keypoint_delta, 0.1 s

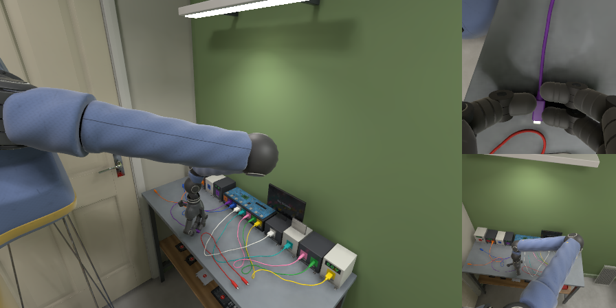R -163 813 874, 0 100 0, 45 0 89, 4, tips 0 -14 158, 15 10 159, -15 14 159. Base. Camera 814, 1 41 91, 100 -1 0

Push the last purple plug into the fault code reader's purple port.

R501491500501501504497501496t500519488i500486491m500483491 B500500500
